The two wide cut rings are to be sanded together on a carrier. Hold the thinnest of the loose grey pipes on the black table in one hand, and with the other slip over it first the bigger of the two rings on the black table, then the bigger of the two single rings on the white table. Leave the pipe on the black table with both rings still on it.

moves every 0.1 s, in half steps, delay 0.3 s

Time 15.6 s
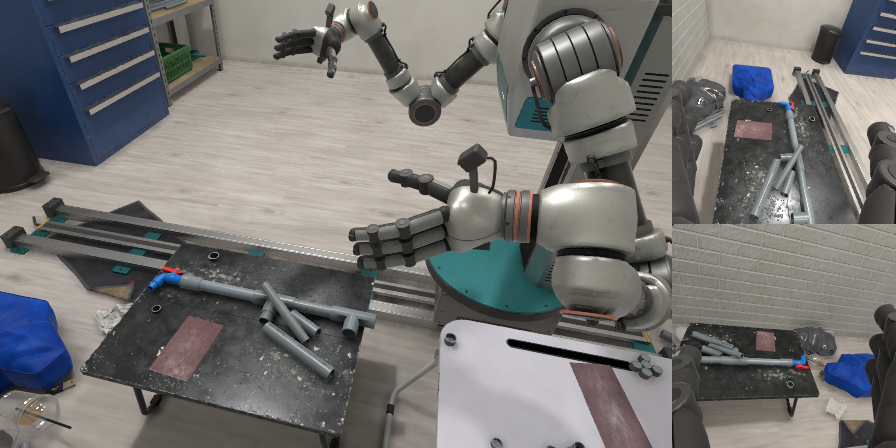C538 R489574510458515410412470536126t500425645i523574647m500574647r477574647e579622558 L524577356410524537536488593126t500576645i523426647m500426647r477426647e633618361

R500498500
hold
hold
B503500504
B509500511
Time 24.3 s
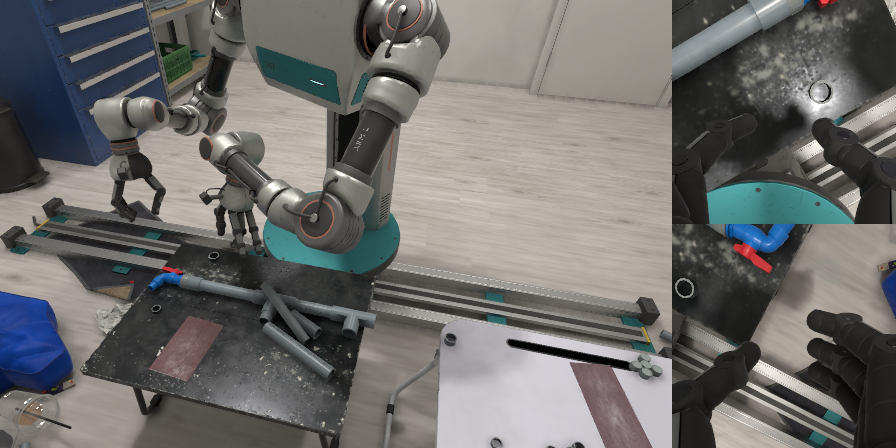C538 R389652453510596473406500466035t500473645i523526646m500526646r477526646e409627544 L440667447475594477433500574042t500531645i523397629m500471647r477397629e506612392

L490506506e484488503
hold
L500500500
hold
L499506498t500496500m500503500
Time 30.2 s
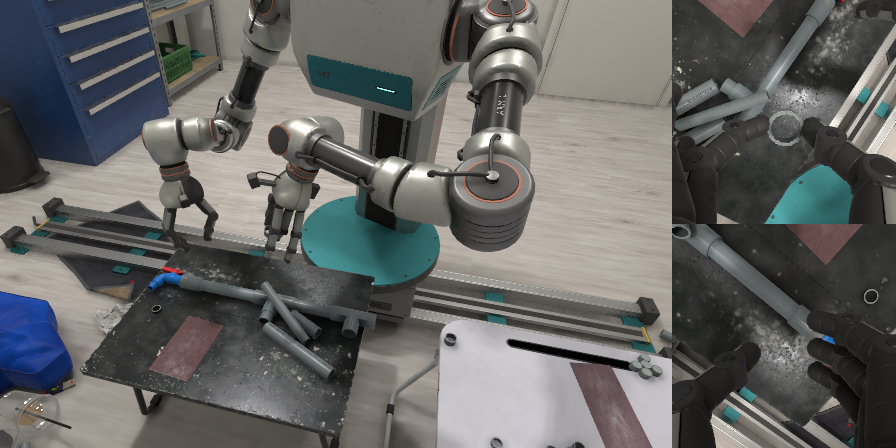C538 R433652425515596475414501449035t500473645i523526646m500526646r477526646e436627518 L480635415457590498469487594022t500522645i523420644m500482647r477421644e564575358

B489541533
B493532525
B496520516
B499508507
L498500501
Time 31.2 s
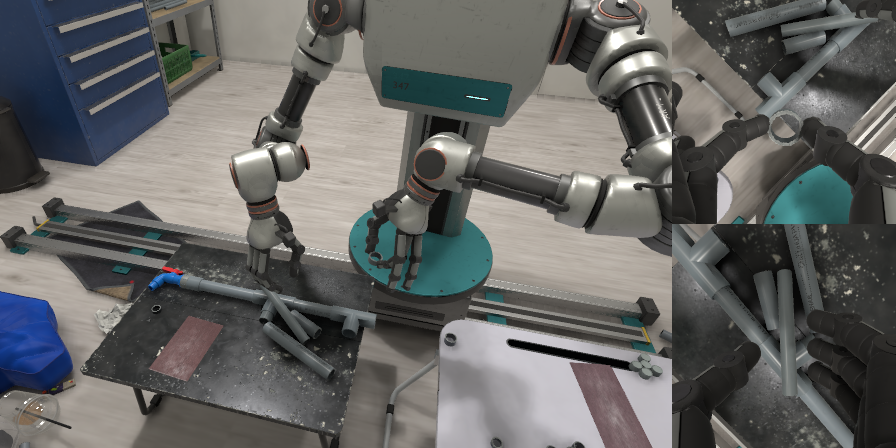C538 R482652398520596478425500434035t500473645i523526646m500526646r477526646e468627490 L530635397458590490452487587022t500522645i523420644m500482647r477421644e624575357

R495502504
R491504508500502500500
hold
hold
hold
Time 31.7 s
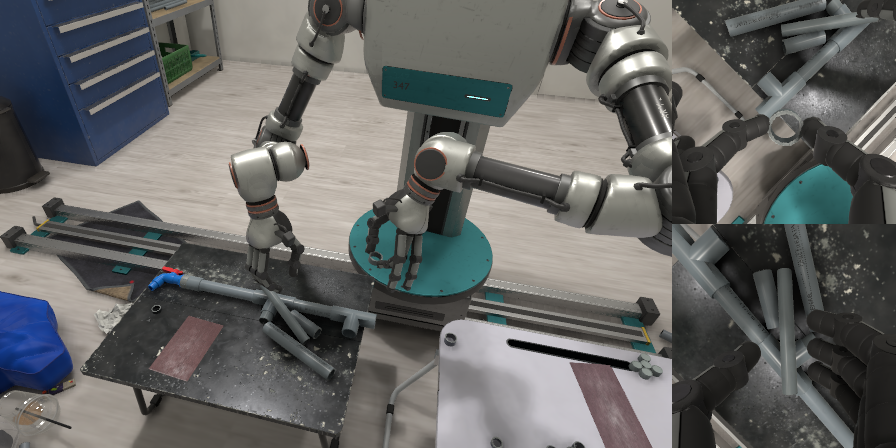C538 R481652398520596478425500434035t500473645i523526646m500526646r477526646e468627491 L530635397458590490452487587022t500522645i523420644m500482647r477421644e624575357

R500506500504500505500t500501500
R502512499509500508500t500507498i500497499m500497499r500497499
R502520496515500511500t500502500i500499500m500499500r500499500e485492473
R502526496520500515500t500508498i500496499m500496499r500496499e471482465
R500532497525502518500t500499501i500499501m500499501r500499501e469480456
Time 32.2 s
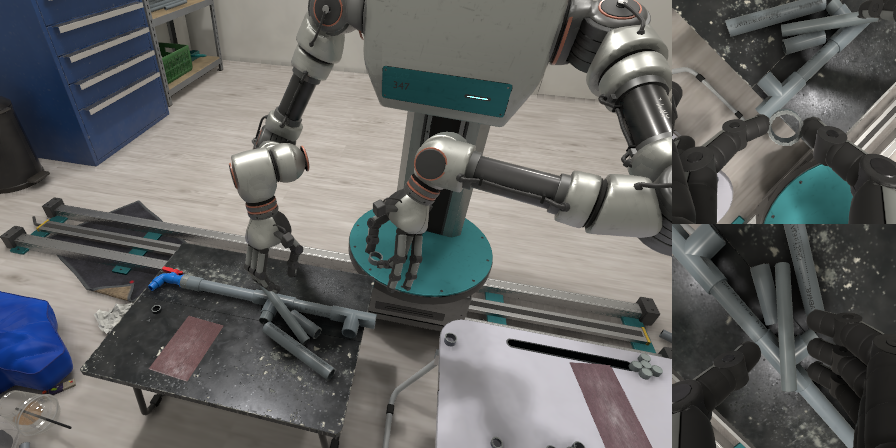C538 R480653399517596480424500435035t500473645i523526646m500526646r477526646e467627491 L530635397458590490452487587022t500522645i523420644m500482647r477421644e624575357

R500536497527502519500t500503500i500499500m500499500r500499500e475480448
R502536496528500521500t500497501i500500501m500500501r500500501e482480444
R502536496529500520500e488480442
R502538499525500518500e491480448
R500540500521500516500e490482456
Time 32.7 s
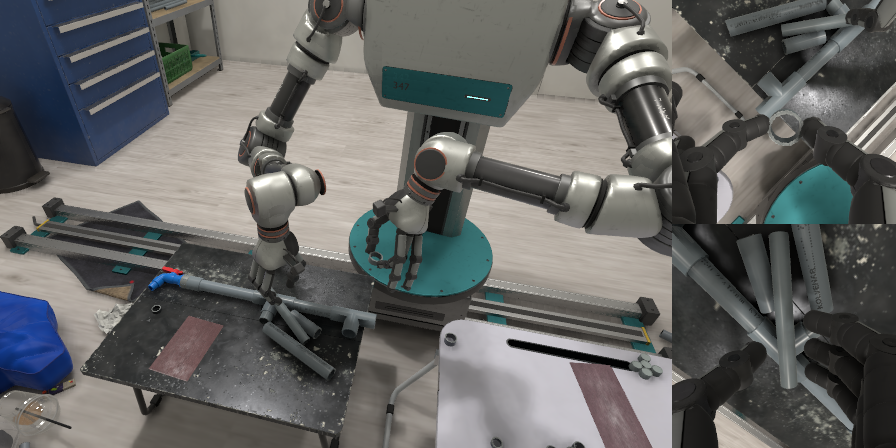C538 R481662398501600501423501436028t500477644i523523646m500523646r477523646e462623481 L530635397458590490452487587022t500522645i523420644m500482647r477421644e624576357

R497540503515500511500e487484469
R495540504509500505500e486486483
R495534507504500502500e492492496
R498526507e498500504
R500514503
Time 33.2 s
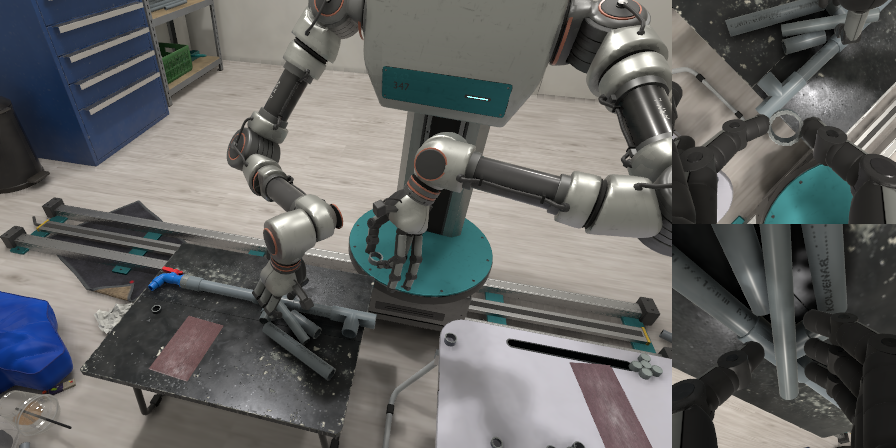C538 R480673399487597520423503436030t500475645i523523647m500523647r477523647e459618468 L530635397458590490452487587022t500522645i523420644m500482647r477421644e624576357

hold
hold
R498504501t500502501i500497500m500497500r500497500
R498508501t500504501i500495500m500495500r500495500
Ri500494500m500494500r500495500
Rt500505500i500494500m500494500r500495500
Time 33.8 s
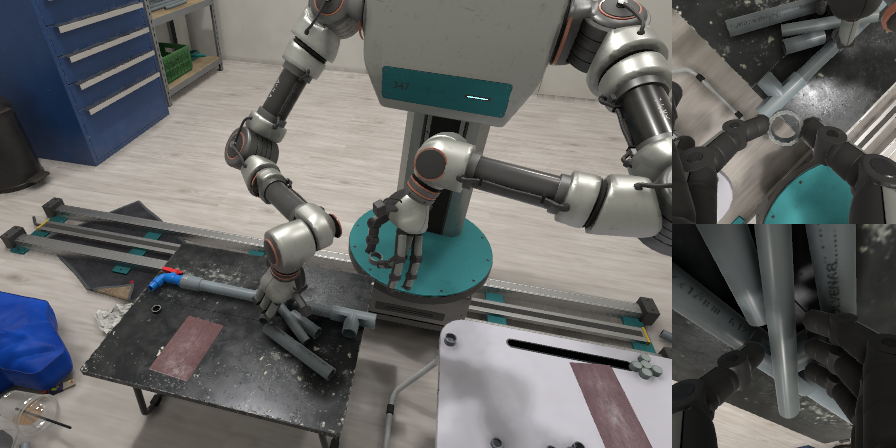C538 R480677400486597522423503436030t500476645i523523647m500523647r477523647e458618467 L530635397458590490452487587022t500522645i523420644m500482647r477421644e624575357

Rt500506500i500494500m500494500r500495500
Rt500506500i500494500m500494500r500495500
Rt500501500i500499500m500499500
Rt500500499r500496500
Rt500504499i500497499m500497499r500501500
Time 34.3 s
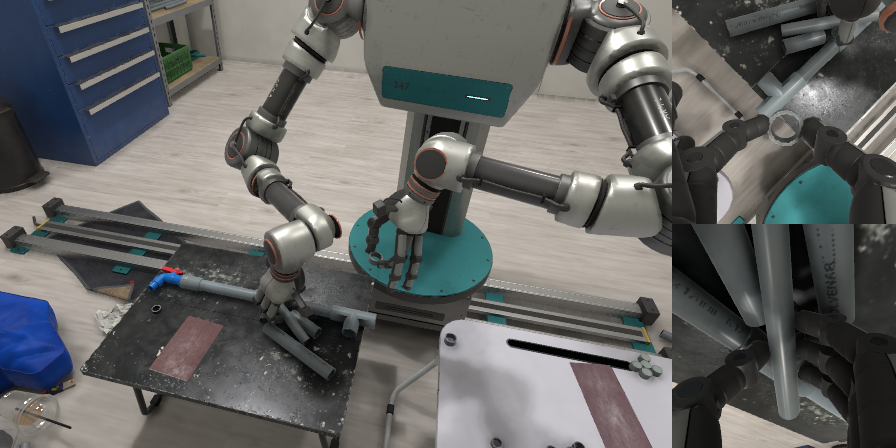C538 R479677400486597521423503436018t500481645i523516647m500516647r477518646e458618467 L530635397458590490452487587022t500522645i523420644m500482647r477421644e624575357

R501504502t500513495i500492497m500492497r500496498
R504490499t500522491i500488496m500487496r500492497
R506472495t500527487i500485494m500484494r500487496e485486489
R508448488496500498500e466468481
R510434484493500495500e456458482
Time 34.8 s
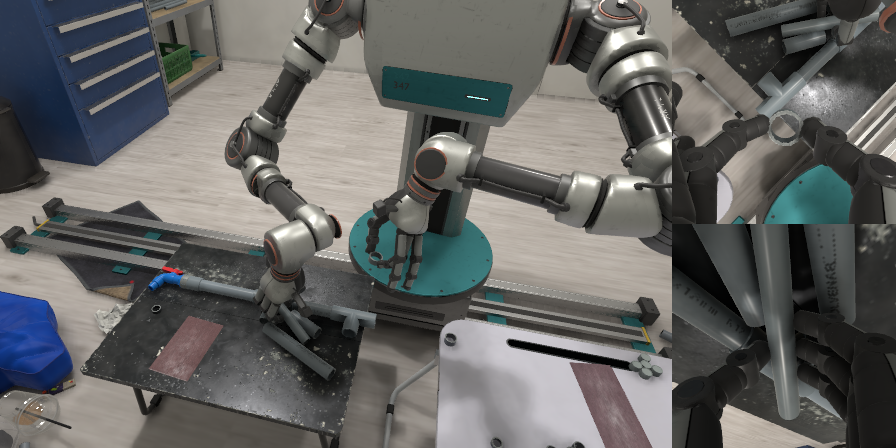C538 R479677400486597522423503436016t500482645i523515647m500515647r477516646e458618467 L530635397458590490452487587022t500522645i523420644m500482647r477421644e624576357

R514440486484502487500i500485494r500488495e452460498
R517454489476502481500e453466521
R518466490472500476500e464480538
R516476492472500476500e474492547
R515484493471502477500
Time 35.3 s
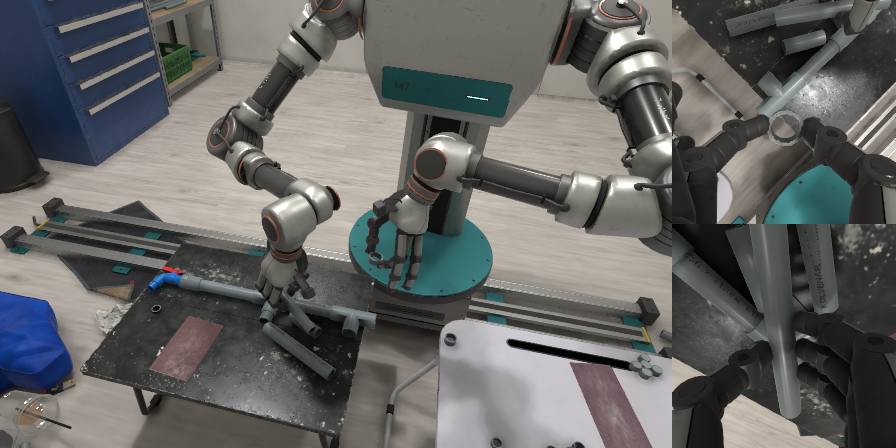C538 R483664396492599513423502436014t500483645i523514647m500515647r477515646e450610465 L530635397458590490452487587022t500522645i523420644m500482647r477421644e624575357

R516486494470500476500e492510562
R516488494470500476500e496512564
R515492496471502477500
R515494496471500477500
R515494496470500476500
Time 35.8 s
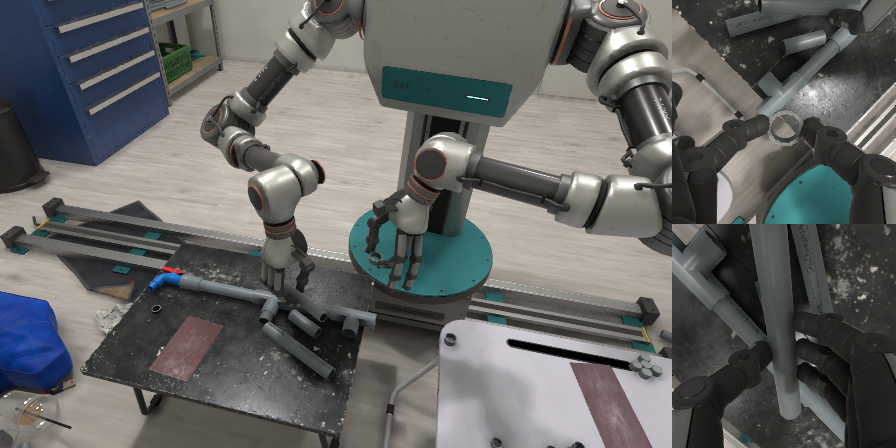C538 R488658394514598486423502436014t500483645i523514647m500515647r477515646e443608477 L530635397458590490452487587022t500522645i523420644m500482647r477421644e624575357

R515496496470500476500
R516498494471500477500
R515498496471502477500
R515496496470502476500
R515496496470500476500
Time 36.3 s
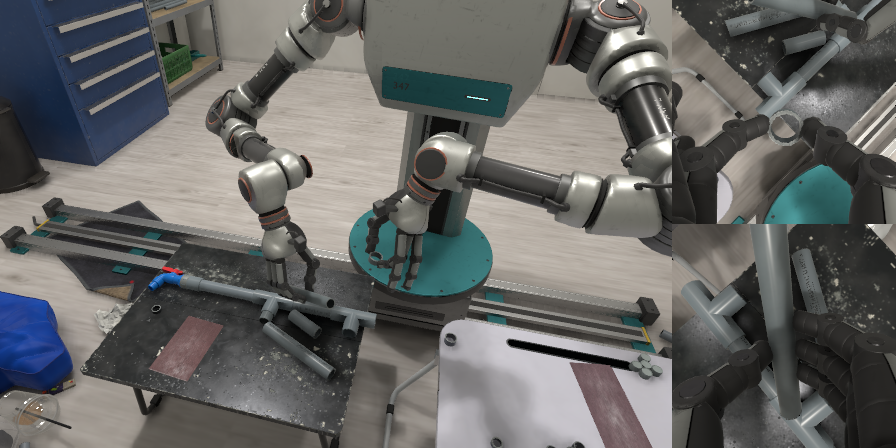C538 R492656392535585461424501436014t500483645i523514647m500515647r477515646e442609493 L530635397458590490452487587022t500522645i523420644m500482647r477421644e624576356

R516498494471500477500
R517500496471500477500
R516498494471500477500 L499498498
R515498496472500479500 L494488490
R512498495477502482500 L488478479
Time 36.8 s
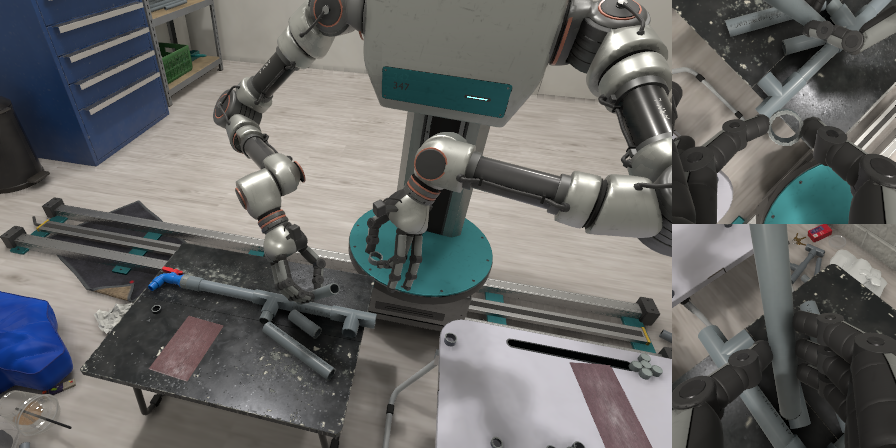C538 R497655390551562440423501436014t500483645i523514647m500515647r477515646e443610506 L530635397458590490452487587022t500522645i523420644m500482647r477421644e624576356

R507500496483502486500 L481464464
R506500498488500492500 L473454455500502497500
R504500499495500497500 L463460453
R502500499499500498500 L454472457
R500500500 L460488471
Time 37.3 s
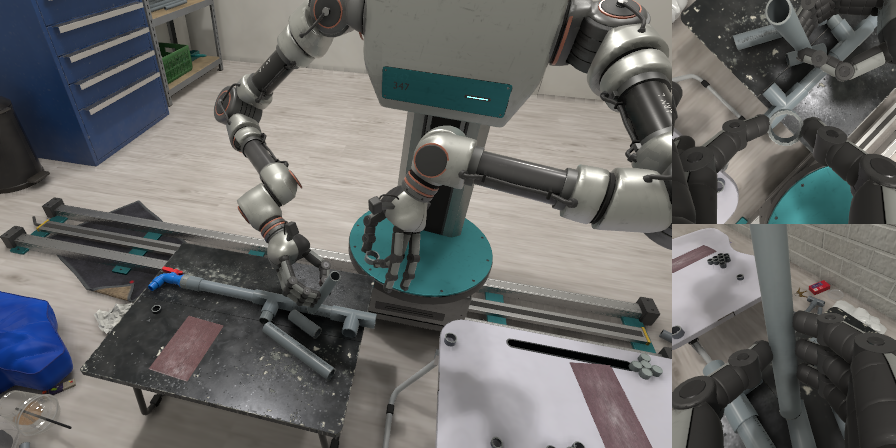C538 R501654389559539429423500436014t500483645i523514647m500515647r477515646e443609510 L527629391458590490452487587022t500522645i523420644m500482647r477421644e623572355

L469500484
L482504494
hold
hold
hold
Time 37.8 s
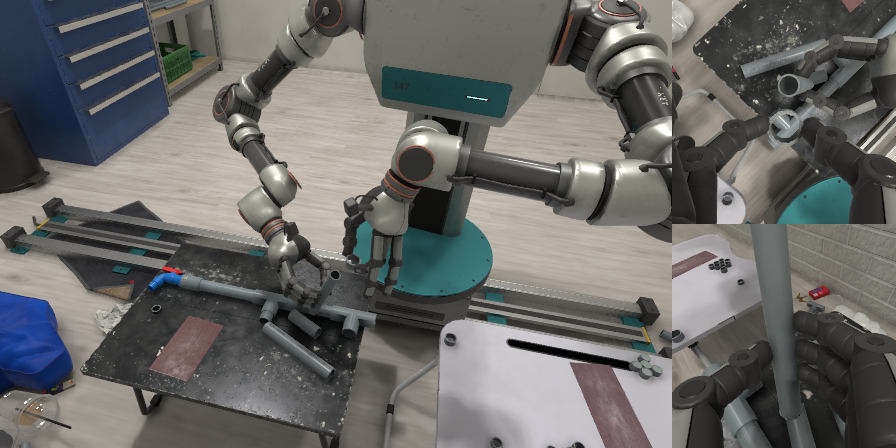C538 R501654389559538429423500436014t500483645i523514647m500515647r477515646e442608509 L517624383459591491453488587022t500522645i523420644m500482647r477421644e618568355

L489502493500500503500
L478504487498500504500
L473506486
L473506489
L479506494
L490506498
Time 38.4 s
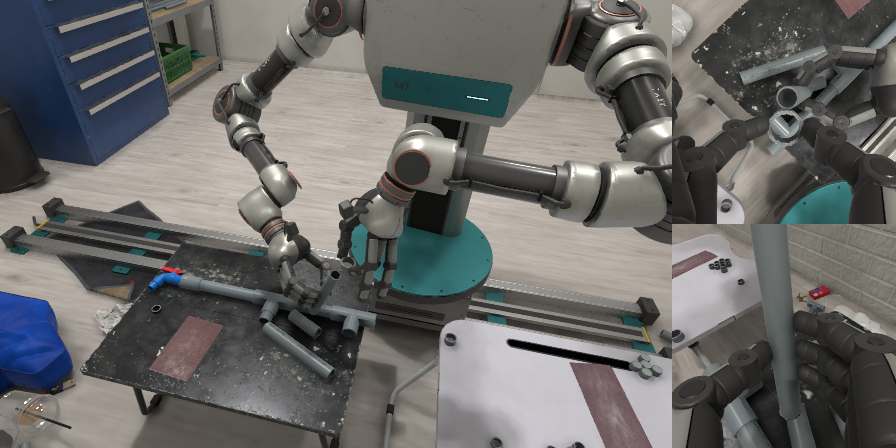C538 R501654389559538429423500436014t500483645i523514647m500515647r477515646e442608509 L515625381458590490453487587022t500522645i523420644m500482647r477421644e616568355

L496508501
L498508501t500494498m500506498r500499500
hold
L500502497
L500502497
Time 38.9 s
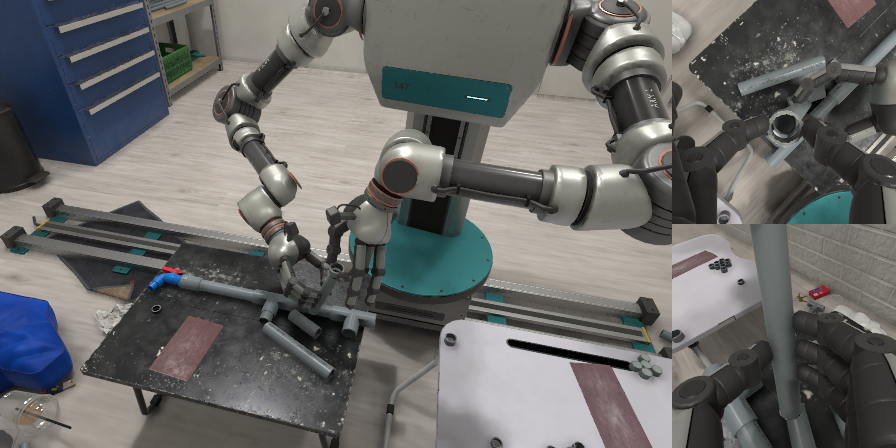C538 R501654389559538429423500436014t500483645i523514647m500515647r477515646e442608509 L510627380457590490453488587022t500522645i523420644m500482647r477421644e613569356

L502504496
L502504496501500502500
L500504497505500503500
L502506499514502507500
L502508499520502509500
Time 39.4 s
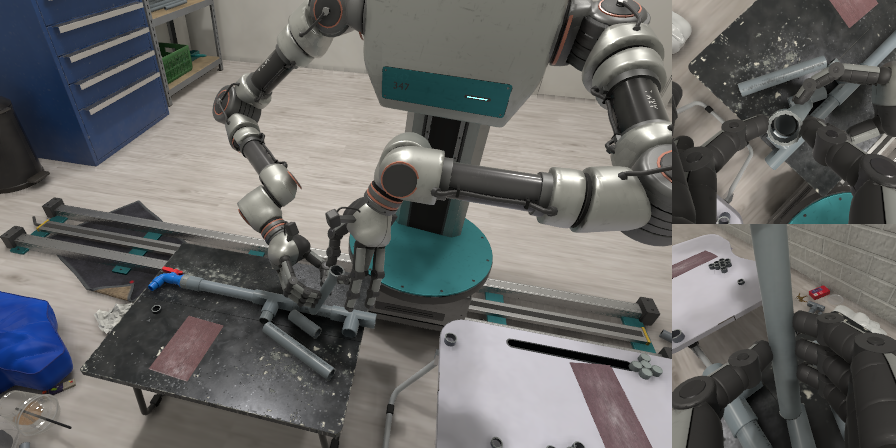C538 R501654389559538429423500436014t500483645i523514647m500515647r477515646e442608509 L510628379457590490453488587022t500521644i523420644m500482647r477420644e613570356

L500508497523504512500m500508497
Rt500524488m500484493r500487495 L499508498523504512500m500507498
L498508501516502510500t500494498i500501500m500509497r500501500
L498508501508500506500t500495499m500507498
hold
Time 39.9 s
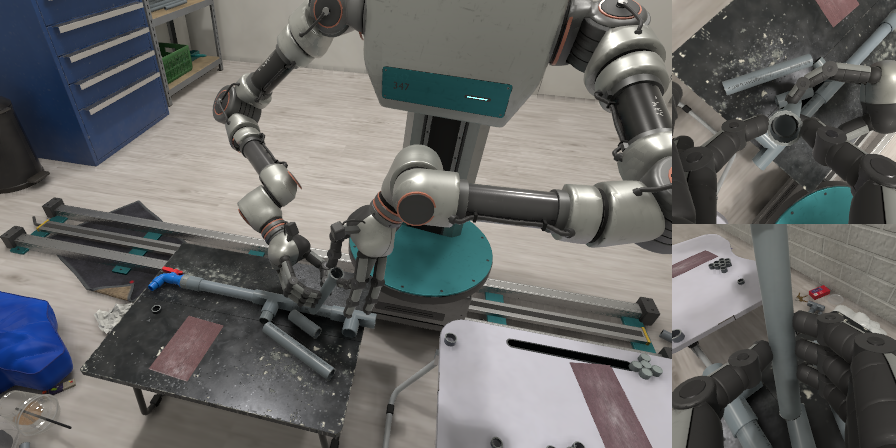C538 R501654389559538429423500436014t500483645i523514647m500515647r477515646e442608509 L510629379451587503456473586022t500521644i523420644m500482647r477420644e619575357

L500502500i500499500r500499500
Lt500495498
hold
L498502501
L495512504
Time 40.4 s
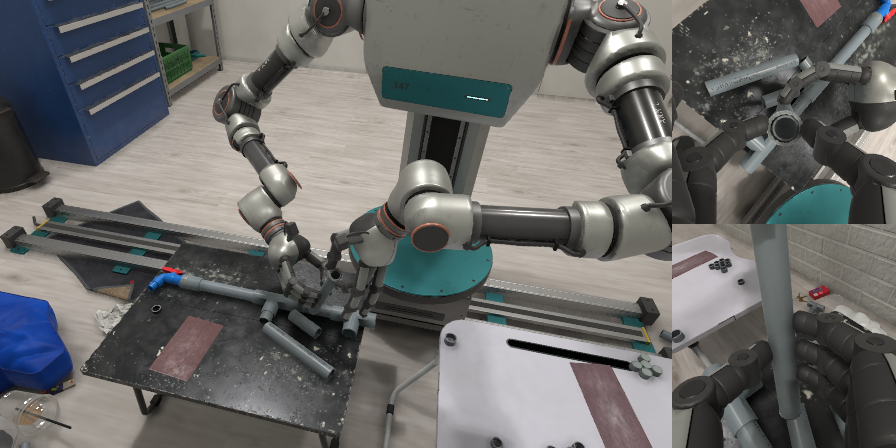C538 R501654389559538429423500436014t500483645i523514647m500515647r477515646e442608509 L510631379447584510458464583022t500521645i523420644m500482647r477420644e622578358

L494524508
L491536510
L490540513
L492536512
L494526508
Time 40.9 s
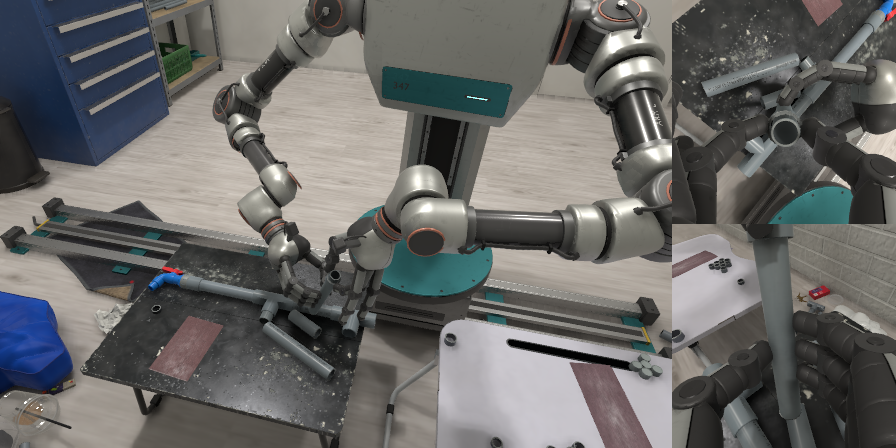C538 R501654389559538429423500436014t500483645i523514647m500515647r477515646e442608509 L508635381447584510458464583022t500521644i523420644m500482647r477420644e621581359

L495514504
hold
L500500500
hold
Lt500497499m500506498
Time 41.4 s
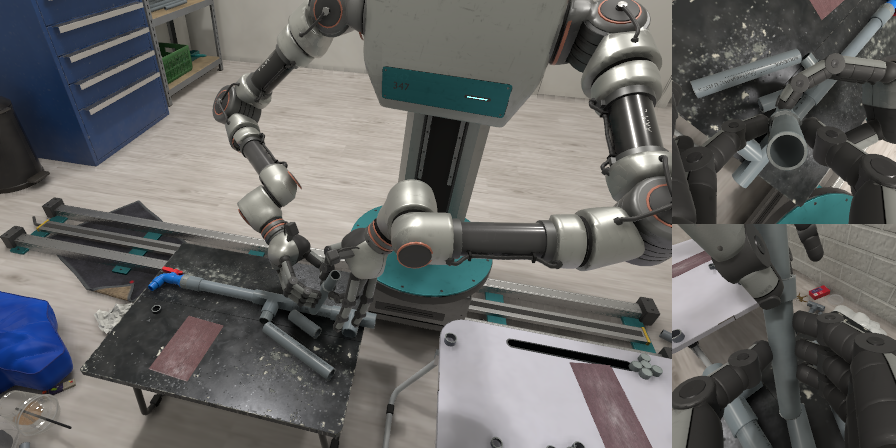C538 R501654389559538429423500436014t500483645i523514647m500515647r477515646e442608509 L507641383447584510458464583022t500521644i523420644m500482647r477420644e619584360

L500504500t500499500m500502500
L498506501t500501500m500499500
Lt500501500m500498500
L501500502t500502500m500498500
L514490501t500503500m500498500
L529482504t500506500i500496498m500493500r500496498
L550472510t500507500i500487492m500492499r500487492
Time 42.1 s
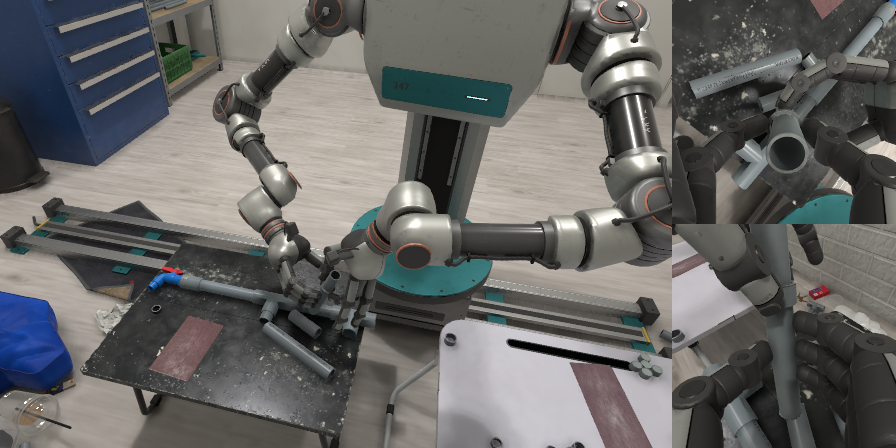C538 R501654389559538429423500436014t500483645i523514647m500515647r477515646e442608509 L507642383447584510458464583025t500522644i523420644m500480647r477420644e619584361

L567472515500498497500i500484490r500484490
L579490517496496493500i500485489m500496500r500487491
L588514518494492490500i500489492r500489492
L589536519493490488500i500493494r500492494
L588554521490490485500i500495496
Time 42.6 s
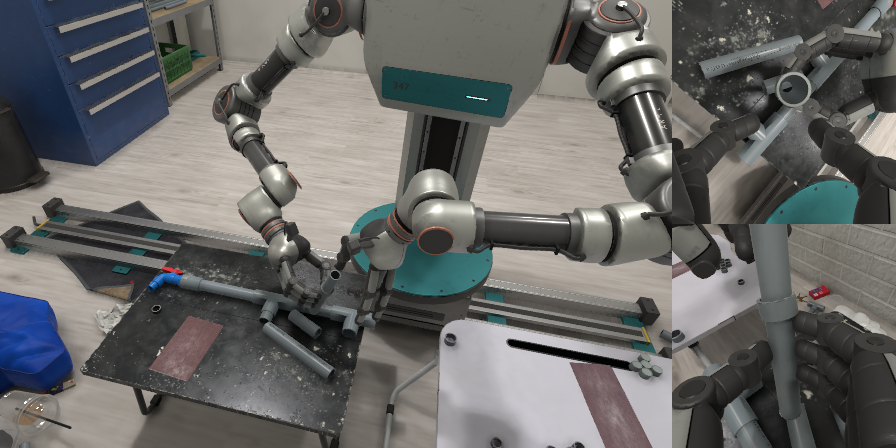C538 R501654389559538429423500436014t500483645i523514647m500515647r477515646e442608509 L517637385447584509457464583038t500529644i523410639m500473646r477410639e628582359

L585560520492488484500
L585560520492486484500r500499499e537514513
L585560520489488483500
L583560519489488483500
L585560518492488484500
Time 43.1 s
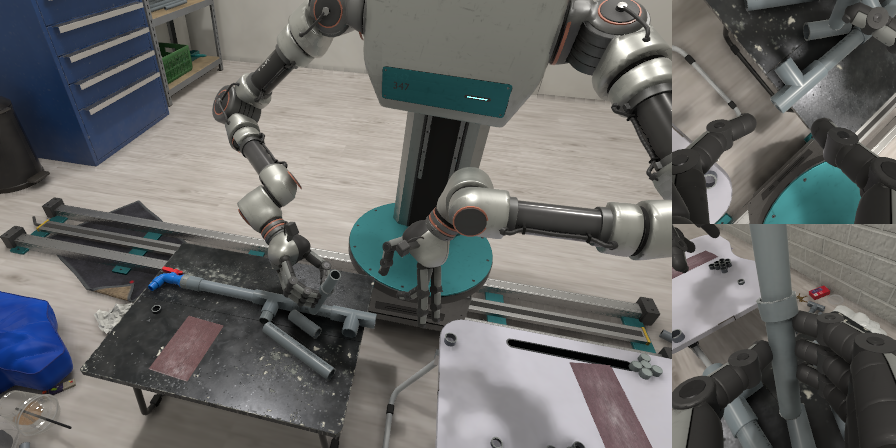C538 R501654389559538429423500436014t500483645i523514647m500515647r477515646e442608509 L541647390457590498446476581042t500530644i523398630m500471647r477398630e643583361

L582558517491488486500r500498498
L578560516491490486500
L574562514493490488500
L566560507494492490500
L556556505496496493500
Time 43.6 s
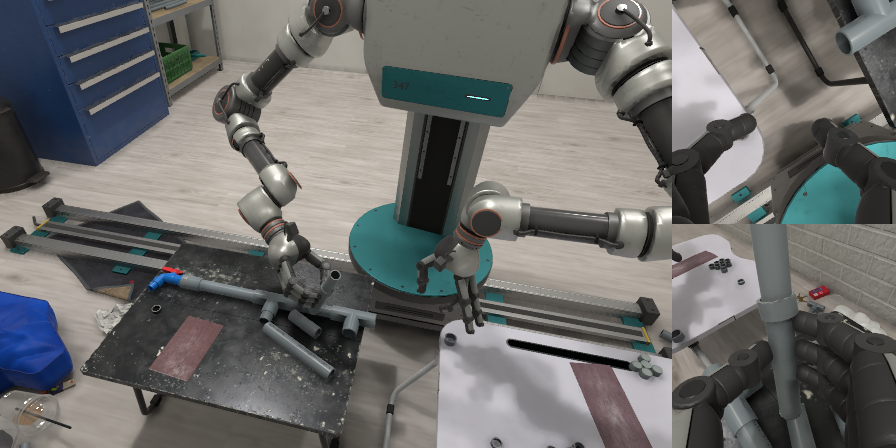C538 R501654389559538429423500436014t500483645i523514647m500515647r477515646e442608509 L564663395470594485435491575042t500530644i523397629m500471647r477399631e653589367

L540544501497498497500
L526530499
L513516500
hold
L500500500
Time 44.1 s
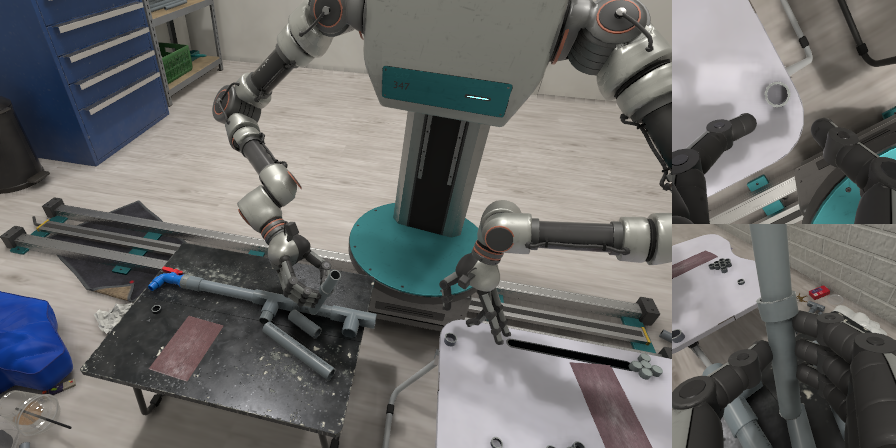C538 R501654389559538429423500436014t500483645i523514647m500515647r477515646e442608509 L581679397479595479430500572042t500530644i523397629m500471647r477399631e662593373

hold
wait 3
L497500500
hold
hold
hold
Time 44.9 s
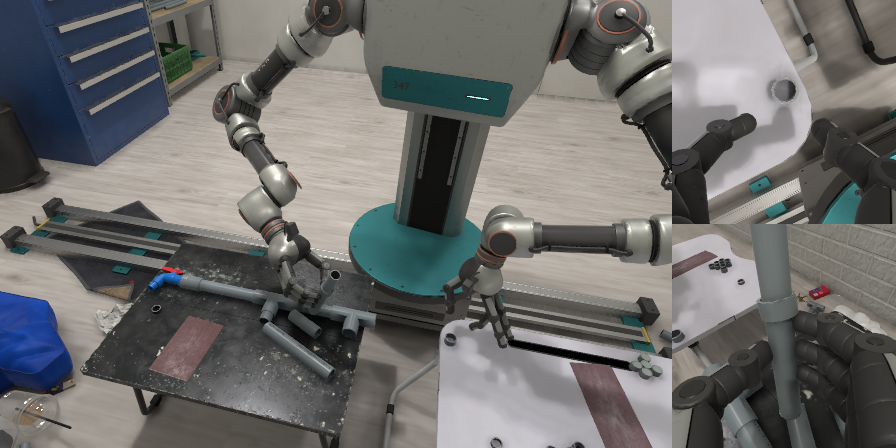C538 R501654389559538429423500436014t500483645i523514647m500515647r477515646e442608509 L582681397479595479430500571042t500530644i523397629m500471647r477399631e664594374

L497508497m500501500r500498498
L494520492t500497500i500501501m500507499r500499499
L487532487t500499501i500499500m500503500r500498498e480508498
L484538484t500498500i500500501m500504499r500498498e476510496
L488538486t500493498i500503503m500510497r500500499
L491532492t500499500i500501500m500502500r500498498
